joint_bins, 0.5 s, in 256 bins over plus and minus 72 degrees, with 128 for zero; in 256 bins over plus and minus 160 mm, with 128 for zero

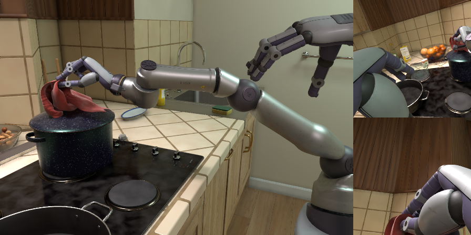R joints -25 58 36 46 -21 -43, 838 -5 300, 88 33 -34, 44 -29 85, 0, tips 17 40 138, 23 56 139, 6 56 139, -11 28 71. L joints -95 -23 119 -62 102 105, 237 162 373, 45 -24 -86, -87 -35 -35, 106, tips 17 12 136, 28 -115 137, 5 -116 138, -18 -116 134. Camera 276 712 464, 27 -91 -31, -96 -29 1

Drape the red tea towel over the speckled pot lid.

126 134 126 151 129 112 0 128 128 128 128 128 128 128 128 128 128 128 128 128 128 128 128 128 128 255 128 128 128 128 128 128 128 128 128 128 128 128
